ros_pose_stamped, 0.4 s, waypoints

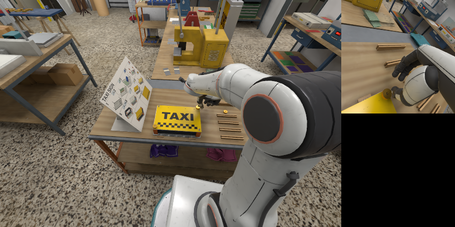R 608 78 104, 7 -1 -100, 73 -68 6, 25, tips 18 48 175, 34 94 178, 9 95 178, -14 57 94, -30 55 85. Base. Head 11 51. Camera 16 172 708, 62 13 -78, 20 -98 0
pose: {position: {x: 0.6084, y: 0.0779, z: 0.1042}, orientation: {x: 0.916, y: 0.399, z: 0.031, w: 0.021}}
gripper: {position: 0.0253}
thumb: {thumb_x: 0.0178, thumb_y: 0.0477, thumb_z: 0.1747}
index: {index_x: 0.0340, index_y: 0.0942, index_z: 0.1784}
middle: {middle_x: 0.0089, middle_y: 0.0945, middle_z: 0.1779}
ring: {ring_x: -0.0138, ring_y: 0.0571, ring_z: 0.0941}
little: {little_x: -0.0300, little_y: 0.0551, little_z: 0.0850}
base: {forward: 0.0000, left: 0.0000, turn_left: 0.000}
head: {pan: 0.200, tilt: 0.887}

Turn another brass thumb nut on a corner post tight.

pose: {position: {x: 0.6001, y: 0.0987, z: 0.1042}, orientation: {x: 0.915, y: 0.401, z: 0.028, w: 0.025}}
gripper: {position: 0.0370}
thumb: {thumb_x: 0.0213, thumb_y: 0.0356, thumb_z: 0.1775}
index: {index_x: 0.0340, index_y: 0.0942, index_z: 0.1783}
middle: {middle_x: 0.0089, middle_y: 0.0944, middle_z: 0.1778}
ring: {ring_x: -0.0139, ring_y: 0.0573, ring_z: 0.0933}
little: {little_x: -0.0296, little_y: 0.0550, little_z: 0.0851}
base: {forward: -0.0001, left: 0.0004, turn_left: 0.000}
head: {pan: 0.189, tilt: 0.887}
